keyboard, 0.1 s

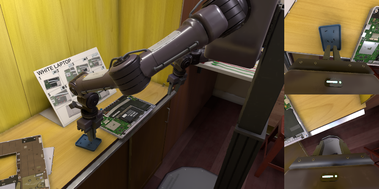R 211 656 1083, -11 98 13, 77 0 64, 50. L -188 693 720, 0 100 0, 52 0 86, 9. Base. Camera 1501, 3 54 84, 100 -5 0

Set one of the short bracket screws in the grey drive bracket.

L> d1 f6 s1 q1
